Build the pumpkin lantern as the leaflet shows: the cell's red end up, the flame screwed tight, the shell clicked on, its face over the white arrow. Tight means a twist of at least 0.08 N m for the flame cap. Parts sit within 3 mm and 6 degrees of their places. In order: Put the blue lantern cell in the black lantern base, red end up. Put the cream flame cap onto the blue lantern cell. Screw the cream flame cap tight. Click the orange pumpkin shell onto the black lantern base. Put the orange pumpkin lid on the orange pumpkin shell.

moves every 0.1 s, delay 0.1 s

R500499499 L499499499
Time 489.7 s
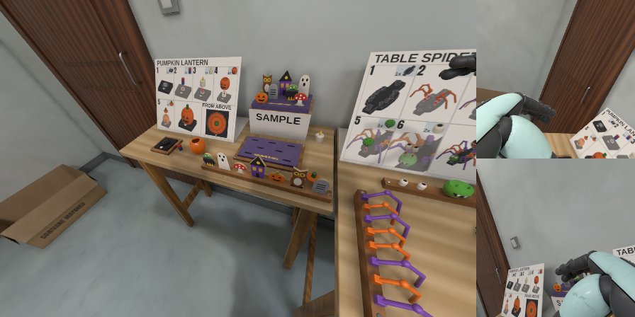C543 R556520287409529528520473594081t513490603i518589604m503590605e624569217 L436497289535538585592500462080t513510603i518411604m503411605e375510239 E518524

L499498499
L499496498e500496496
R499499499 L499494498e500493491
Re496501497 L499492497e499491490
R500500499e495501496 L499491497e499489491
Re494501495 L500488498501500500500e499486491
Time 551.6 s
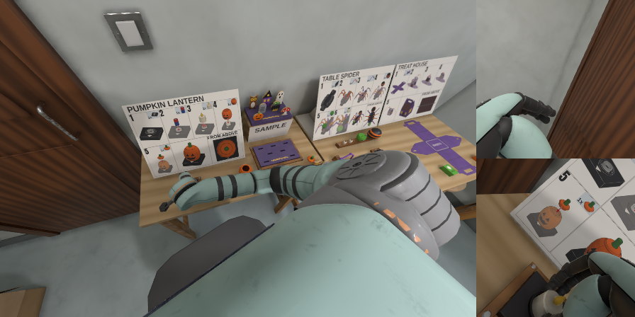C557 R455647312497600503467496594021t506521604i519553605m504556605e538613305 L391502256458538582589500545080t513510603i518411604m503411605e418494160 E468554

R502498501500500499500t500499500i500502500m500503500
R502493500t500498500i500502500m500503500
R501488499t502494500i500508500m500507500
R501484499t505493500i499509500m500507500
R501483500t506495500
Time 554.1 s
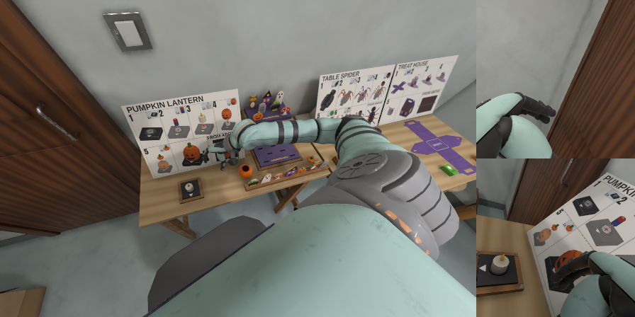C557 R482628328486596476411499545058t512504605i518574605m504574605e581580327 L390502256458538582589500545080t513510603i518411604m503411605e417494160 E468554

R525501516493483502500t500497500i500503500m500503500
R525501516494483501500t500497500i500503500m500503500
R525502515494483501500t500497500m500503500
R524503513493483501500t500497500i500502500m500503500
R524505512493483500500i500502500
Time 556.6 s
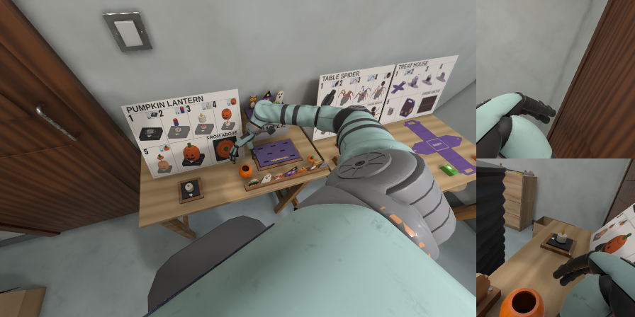C557 R510638339513585449403500476073t512497605i518582605m504582605e581575330 L390502256458538582589500545080t513510603i518411604m503411605e417494159 E468554

R502510489
R503512489
R502512489
R502511491
R502509493
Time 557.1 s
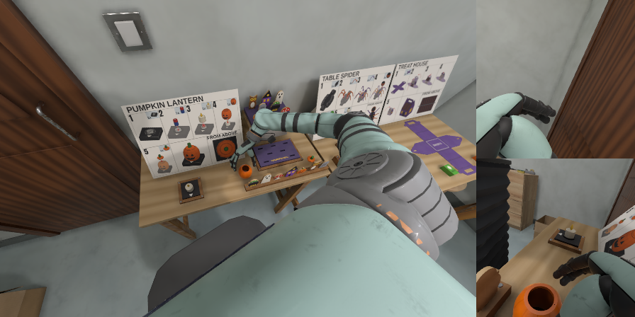C557 R511644334513585449403500476073t512497605i518582605m504582605e582578328 L390502256458538582589500545080t513510603i518411604m503411605e417494160 E468554

R501504496501500500500
hold
hold
Rt500502500i500497500m500497500
Rt500505500i500495500m500495500
Ri500495500m500495500
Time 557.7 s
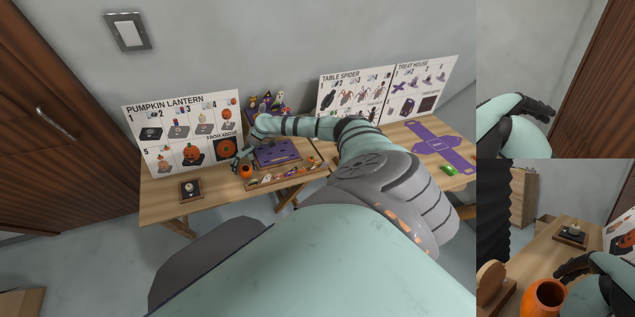C557 R511647332513585449403500476072t512497605i518581605m504581605e583580327 L390502256458538582589500545080t513510603i518411604m503411605e417494160 E468554

Rt500504500i500495500m500495500
Rt500504500i500495500m500495500
Rt500504500i500495500m500495500
Rt500504500i500495500m500495500
Rt500504500i500495500m500495500
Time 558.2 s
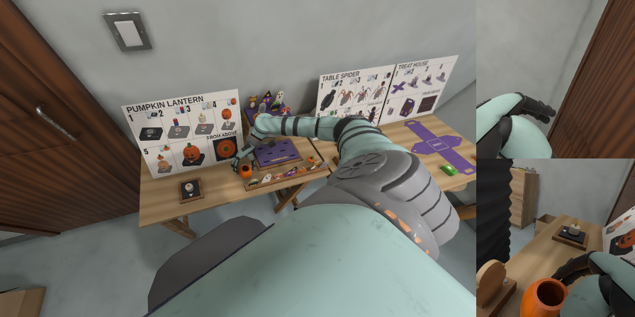C557 R511647332513585449403500476057t512504605i518573605m504573605e583580327 L390502256458538582589500545080t513510603i518411604m503411605e417494160 E468554

Rt500506500m500498500
Rt501522498i499487499m500494499
Rt503537492i499478496m500489498
Rt503541489i499474494m500486497
R500498499t503542488i499472493m500484496
R500494499m501483496
R500489499
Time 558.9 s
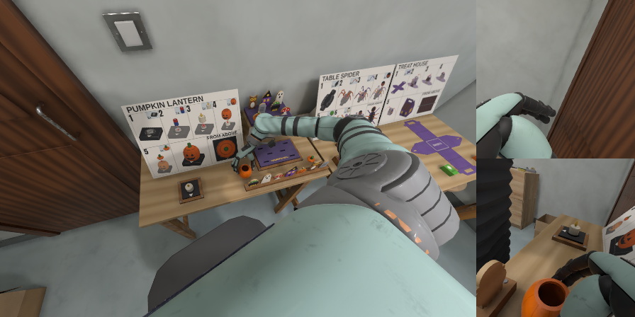C557 R511647332513585449403500476051t512507605i517570605m503571605e583580327 L390502256458538582589500545080t513510603i518411604m503411605e417494160 E468554

R500485499
R500483499
R501484499
R500487499
R500492499
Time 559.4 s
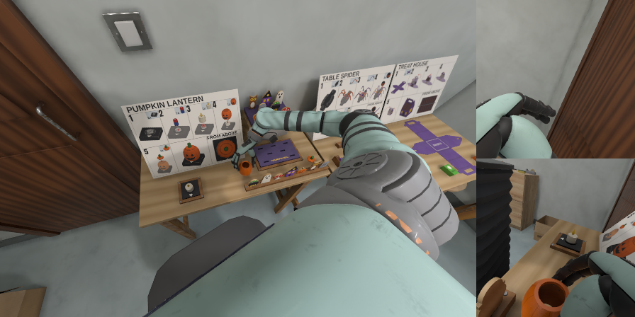C557 R511640332513585450403500476051t512507605i517570605m503571605e585576328 L390502256458538582589500545080t513510603i518411604m503411605e417494160 E468554

hold
hold
hold
R500498499e499495503
Re496484509
Re495477512
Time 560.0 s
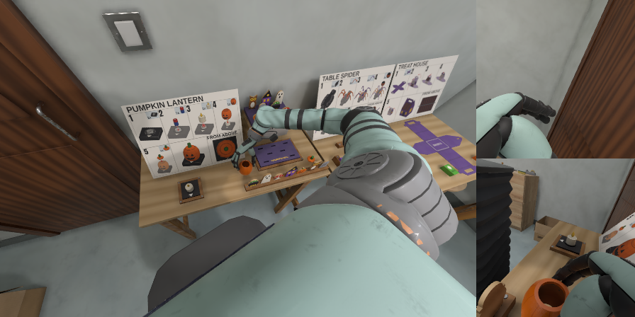C557 R511638332513585449403500476051t512507605i517570605m503571605e585574328 L390502256458538582589500545080t513510603i518411604m503411605e417494160 E468554

Re492476513
Re491477512
Re490478511
Re490480510
R500495499500504500500
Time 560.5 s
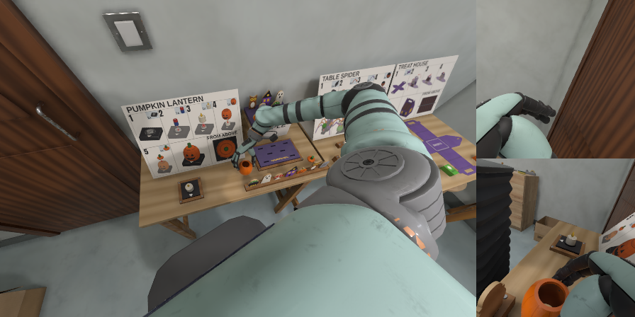C557 R511638332513585449403500476051t512507605i517570605m503571605e581561335 L390502256458538582589500545080t513510603i518411604m503411605e417494159 E468554

R499491499500509500500
R498487498500514500500e517496491
R496486497500517500500
R493487496500518501500
R491488495500518501500
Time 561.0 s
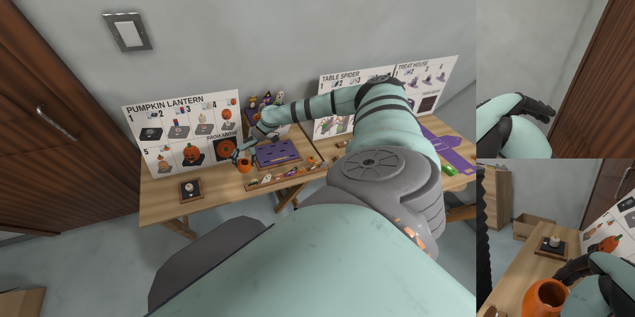C557 R509634331501585448400500499051t512507605i517570605m503571605e586556333 L391502256458538582589500545080t513510603i518411604m503411605e417494159 E468554

R489489495500518500500
R488490494500519500500
R488492494500519500500
R488493494500519500500
R487493493500518500500e483474511
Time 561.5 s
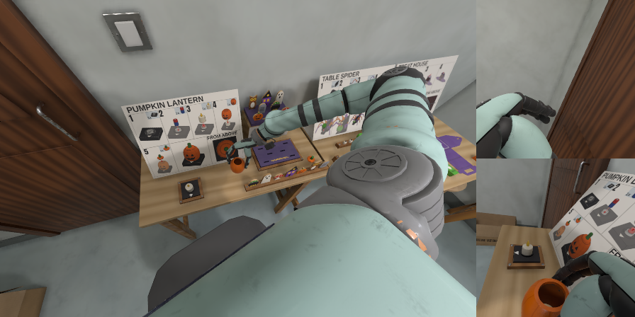C557 R502629329483585451406501534051t512507605i517570605m503571605e590550331 L390502256458538582589500545080t513510603i518411604m503411605e417494160 E468554

R485492492500518501500
R485493493500519501500e461464519
R487494494501519500500e462472515 Le500500500
R489495495501519499500e466482511 Le499501500
R488496494501519499500e469492509
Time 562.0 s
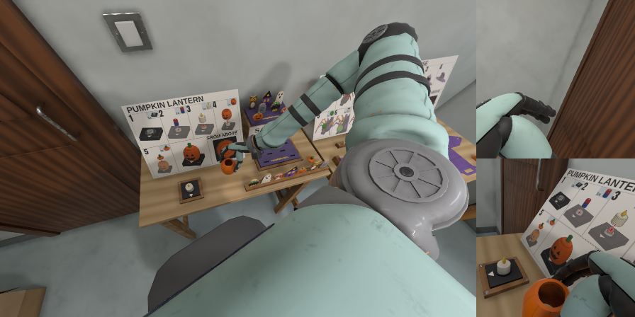C557 R494626326466585460424499565051t512507605i517570605m503571605e574534339 L390502256458538582589500545080t513510603i518411604m503411605e418494160 E468554

R487496493500519499500e470498509
R487497492500519499500
R486497493501518500500
R486497493501518500500
R486497492500519500500
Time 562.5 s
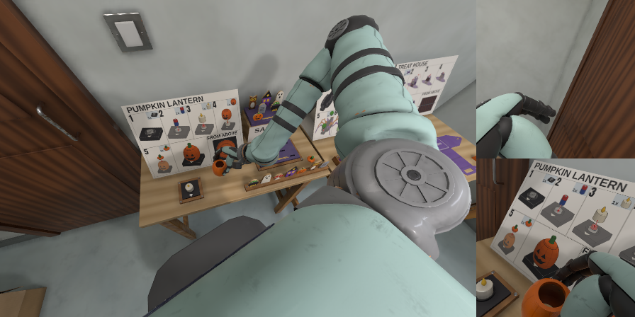C557 R486625323455586475451500587051t512507605i517570605m503571605e558533343 L390502256458538582589500545080t513510603i518411604m503411605e417494160 E468554

R485496492500519500500
R485497492500519500500
R486498492501519500500
R486498492501519500500e456510496
R485498493500519500500e455506493
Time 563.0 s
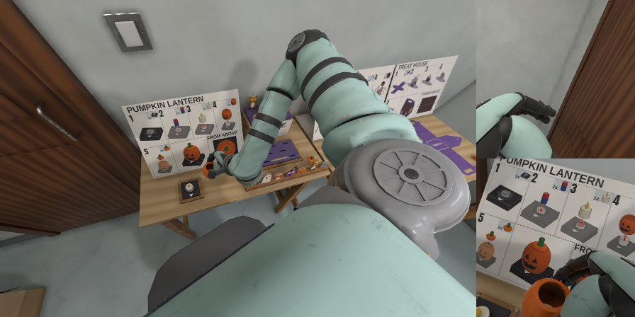C557 R478624320449586493486500599051t512507605i517570605m503571605e539540345 L390502256458538582589500545080t513510603i518411604m503411605e417494160 E468554

R484498493500519501500e470519494
R485499492501519500500e484534496
R486499493501518500500e486535494
R486500493500518500500e481529491
R486501493500519500500e477523488
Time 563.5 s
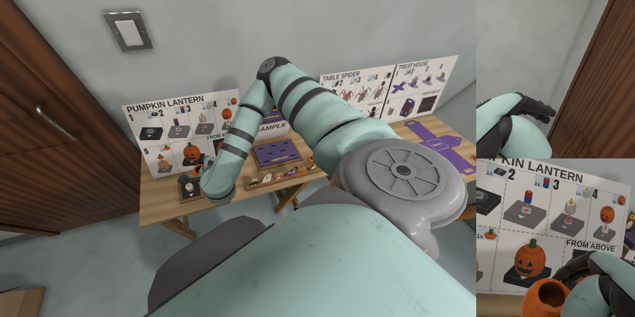C557 R470624317450586511521500598051t512507605i517570605m503571605e524552342 L391502256458538582589500545080t513510603i518411604m503411605e418494160 E468554

R485501493501519501500e474519486
R485502493501519501500e475517485
R486503493500518500500e477516485
R487504494500518500500e479514484
R488506494500518500500e481516483
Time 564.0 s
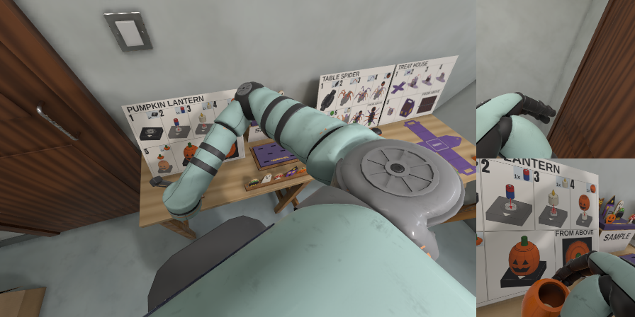C557 R462626314458586528555500584051t512507605i517570605m503571605e511562334 L391502256458538582589500545080t513510603i518411604m503411605e418494160 E468554

R490508495500518500500e484517483
R491509496500518501500
R494509497500515501500
R497507498500511500500
R500503499500506500500
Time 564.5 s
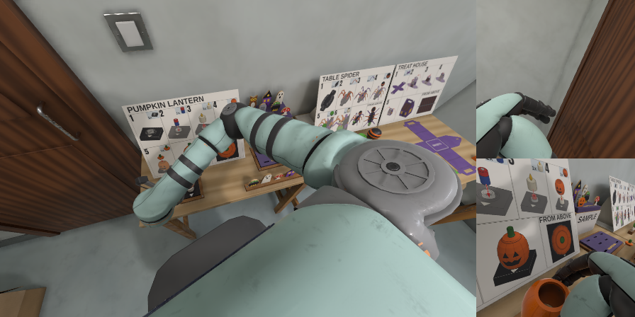C557 R456631312469586540579500562051t512507605i517570605m503571605e502570325 L391502256458538582589500545080t513510603i518411604m503411605e418494160 E468554

hold
R502499499
hold
hold
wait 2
R502499500
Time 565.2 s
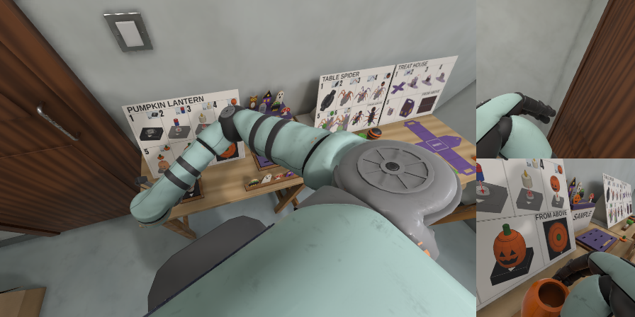C557 R456632312470586541581500559051t512507605i517570605m503571605e501572324 L391502256458538582589500545080t513510603i518411604m503411605e418494160 E468554

hold
hold
R501498500
hold
R502502501498501502500
R504508503495501507500
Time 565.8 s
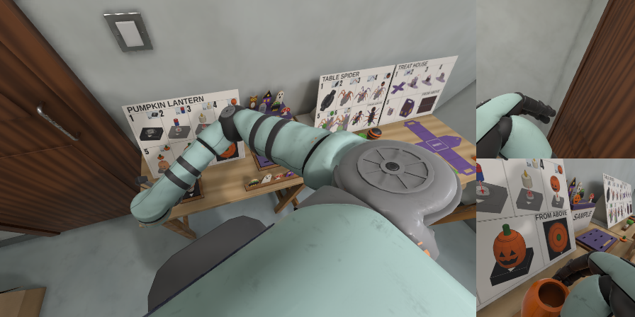C557 R456632312470586541581500559051t512507605i517570605m503571605e501572324 L391502256458538582589500545080t513510603i518411604m503411605e418494160 E468554

R505512504494501509500
R504514503
R503513501
R502511499
R501508499
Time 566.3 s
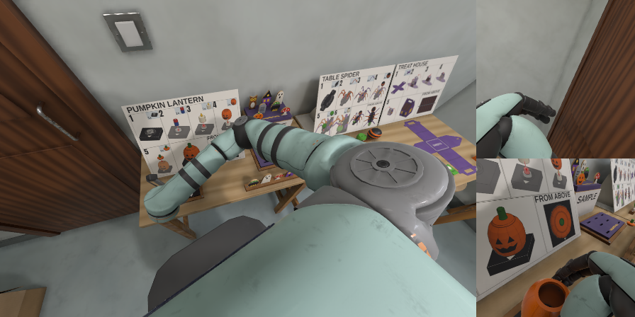C557 R457640313463586536581511558051t512507605i517570605m503571605e509581325 L390502256458538582589500545080t513510603i518411604m503411605e417494160 E468554

R501505500
R501503500
R499501498e501507497
R498500497501500499500e496505495
R498500498504500495500e488497493
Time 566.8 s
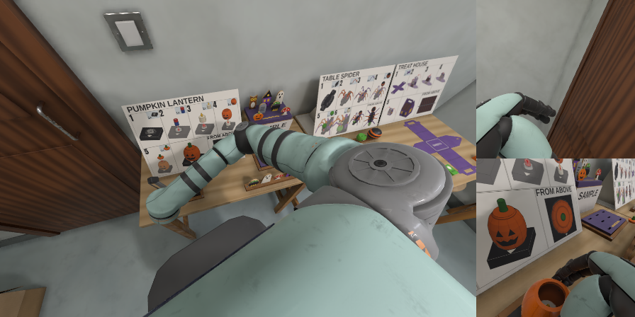C557 R457642313464586536581510558051t512507605i517569605m504571605e510584323 L391502256458538582589500545080t513510603i518411604m503411605e418494160 E468554

R498501498505500494500
R500504498503500496500
R501506499501500497500
R501510500m500484497
R501511501500500500500
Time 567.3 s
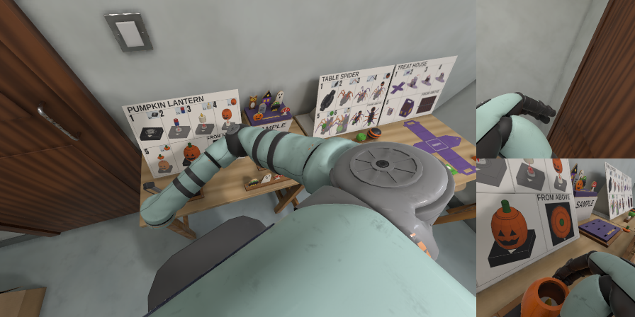C557 R456644313471586541582500558051t514507605i518570605m504571605e505583321 L390502256458538582589500545080t513510603i518411604m503411605e417494160 E468554

R501510501
R501507502
R501502502
R501498502
R501494501
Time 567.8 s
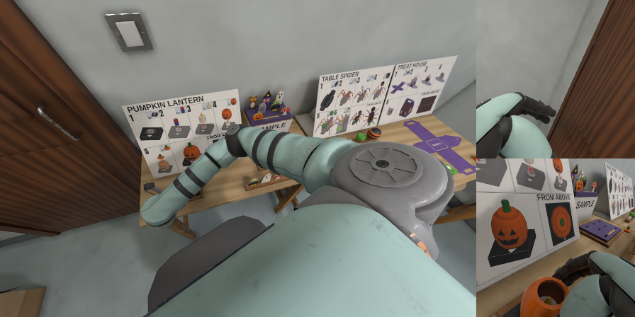C557 R456644313470586541581500558051t514507605i518570605m504571605e505583320 L390502256458538582589499545080t513510603i518411604m503411605e417494160 E468554

R501493501t503542488
hold
R502496499
hold
hold
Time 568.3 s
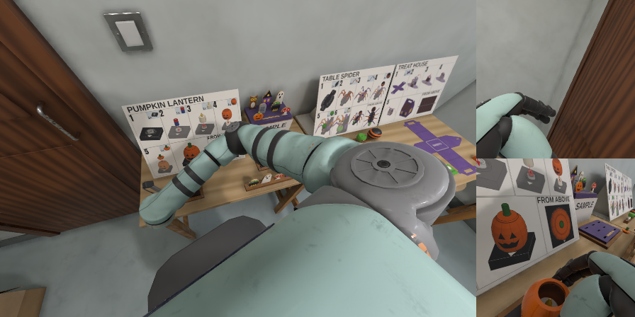C557 R456642313470586541581500558051t513507605i517570605m503571605e505582321 L391502256458538582589500545080t513510603i518411604m503411605e418494160 E468554

R501499500
R501500500
R501503500
R501504500t502524496i500484498m500491499
Rt500502500i500499500m500499500
Rt500499500i500501500m500501500
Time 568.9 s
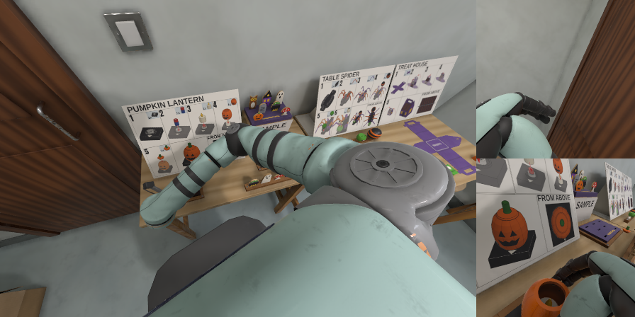C557 R456643313471586541582500558051t513507605i517570605m503571605e505583320 L391502256458538582589500545080t513510603i518411604m503411605e418494160 E468554

R501499500500499500500t500499500i500502500m500502500
Rt501499500i500502500m500502500
Rt500499500i500502500m500502500
R501498500501499499500t500493499i500507500m500507500
Rt500490499i500512500m501512500
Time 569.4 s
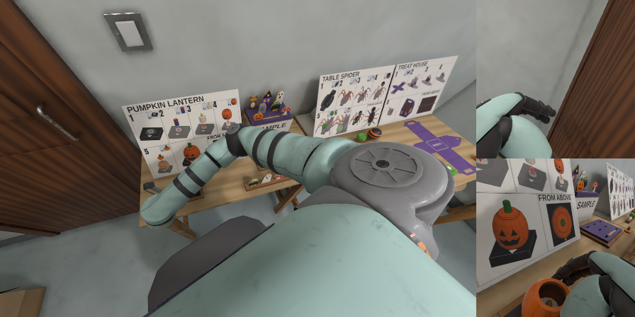C557 R456643313470586541581500559057t513503604i518573605m503574605e505583320 L390502256458538582589499545080t513510603i518411604m503411605e418494160 E468554

R502496499t500493500i500509500m501509500
R502490499t500498500i500503500m501503500
R501484500m500499500
R501480500
R501479500
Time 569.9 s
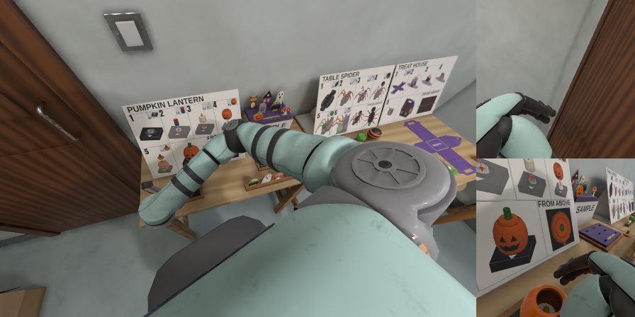C557 R456640312471586541580499559075t513496604i518583605m504583605e504579322 L391502256458538582589500545080t513510603i518411604m503411605e418494160 E468554

R501482500
R501487500
R501493500
hold
hold
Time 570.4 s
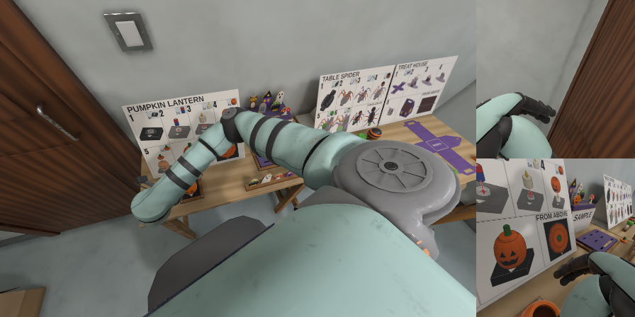C557 R456632313471586541580499559074t513496604i518582605m503583605e502573324 L391502256458538582589500545080t513510603i518411604m503411605e418494160 E468554

hold
Ri500501500m500496500
Rt500498500i498503500m500480495
Rt500495500i496505499m501461479
Rt500494499i496505498m502462464
Ri497503499m501476464
Rm501492478
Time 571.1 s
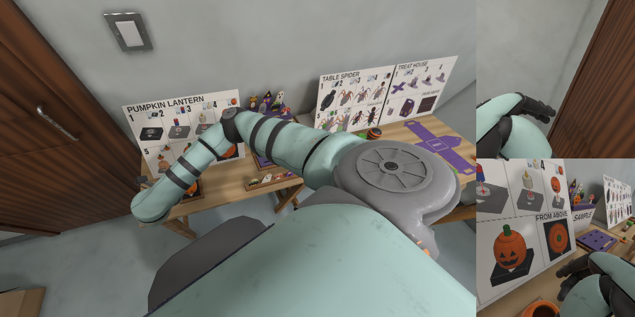C557 R456632313471586541580499559062t513492604i514587604m504545585e502573324 L391502256458538582589500545080t513510603i518411604m503411605e418494160 E468554

hold
Rm500500497
R502498500t500501501i500498501
R508492502500497500500
R515486506499493500500t500504501
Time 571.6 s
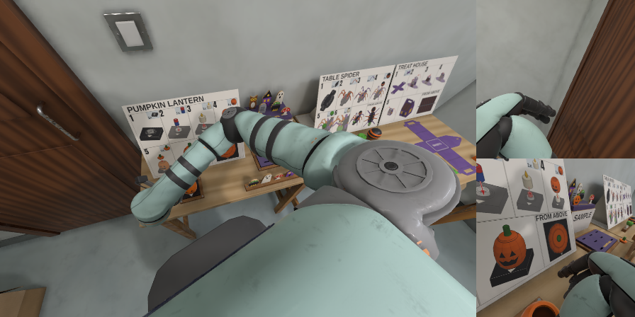C557 R457632313471586541580499560060t512490603i513588604m505537562e502573324 L391502256458538582589499545080t513510603i518411604m503411605e418494160 E468554

R526485512499489500500t500506502i500498501
R536488517499487500500t500512502i500492502m500500499
R543493521500485499500t500503500i500497501m500499500
R547498522500484499500t500506501i500494501e557494524
R548501521500484499500t500517501i500484502m500500498
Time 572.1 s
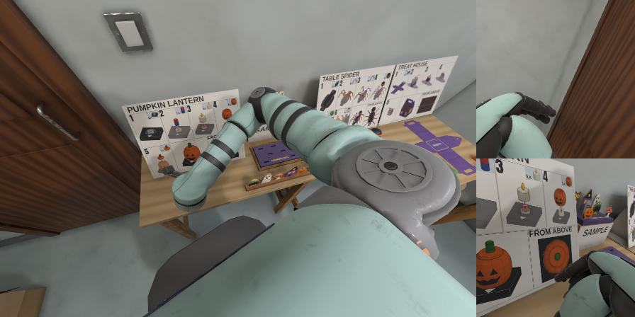C557 R474626321462587532563500578047t513499605i513581606m505537562e519567337 L391502256458538582589500545080t513510603i518411604m503411605e418494160 E468554

R549504520500484499500t500501499i500500499m500501500
R549505520500484499500i500504498m500500501
R549504520500484499500t500494498i500505497e583489495
R549504520500484499500t500499500i500502499
R548504519500484499500t500512500i500494500m500500498
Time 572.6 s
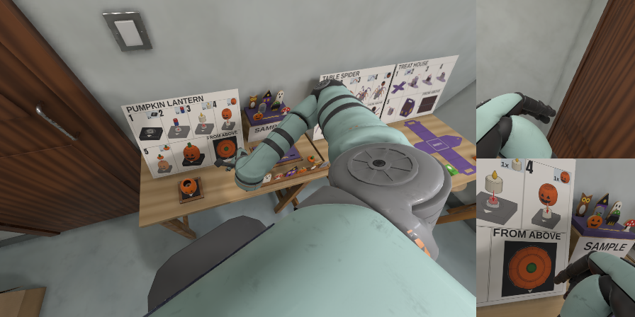C557 R500628332456588518536499593042t513502604i513577607m505536563e562564341 L391502256458538582589500545080t513510603i518411604m503411605e417494159 E468554

R548503518500484499500t500504500i500503499m500501500
R549503518500484499500t500503500i500498499
R549502517500484499500m500500501
R549501517500484499500t500511499i500492500m500500498
R549501517500484500500t500499500i500500499m500499500
